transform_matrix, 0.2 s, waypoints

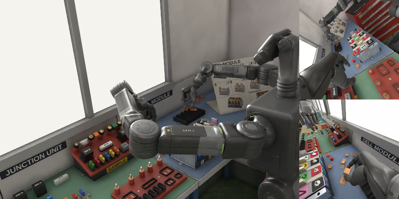R 556 -119 995, -39 44 -81, 75 66 0, 9, tips 15 30 124, 16 62 125, 7 45 62, -10 43 56, -22 41 51. L 488 232 1055, 0 0 -100, -1 100 0, 24, tips 15 -19 124, 15 -74 126, 6 -43 74, -10 -40 66, -22 -39 59. Base. Camera -412 1020 1724, 68 -61 -41, -69 -72 -8
right matrix: -0.535 0.751 -0.388 0.556 0.608 0.661 0.441 -0.119 0.587 0.000 -0.809 0.995; gripper: 0.009; thumb: 0.015 0.030 0.124; index: 0.016 0.062 0.125; middle: 0.007 0.045 0.062; ring: -0.010 0.043 0.056; little: -0.022 0.041 0.051
left matrix: -1.000 -0.006 -0.003 0.488 -0.006 1.000 0.003 0.232 0.003 0.003 -1.000 1.055; gripper: 0.024; thumb: 0.015 -0.019 0.124; index: 0.015 -0.074 0.126; middle: 0.006 -0.043 0.074; ring: -0.010 -0.040 0.066; little: -0.022 -0.039 0.059
base: 0.000 0.000 0.000

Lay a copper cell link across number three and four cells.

right matrix: -0.632 0.625 -0.459 0.537 0.506 0.781 0.367 -0.105 0.588 -0.001 -0.809 0.998; gripper: 0.000; thumb: 0.018 0.042 0.121; index: 0.017 0.051 0.121
left matrix: -1.000 -0.006 -0.002 0.488 -0.006 1.000 0.002 0.232 0.002 0.002 -1.000 1.055; gripper: 0.025; thumb: 0.015 -0.018 0.125; middle: 0.006 -0.043 0.073; little: -0.021 -0.039 0.059
